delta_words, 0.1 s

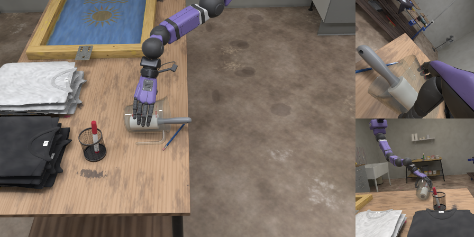R -133 940 946, -16 99 1, -7 0 -100, 93, tips 15 -10 120, 22 114 113, 4 112 119, -13 109 117, -29 105 96. Base. Camera 1879, -2 72 70, 100 3 0

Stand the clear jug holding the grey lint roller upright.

R left 9 up 8 near 9 tipnear 1 cw 8 tipright 5t500528502i499485505m501488502r500500500 B500500500
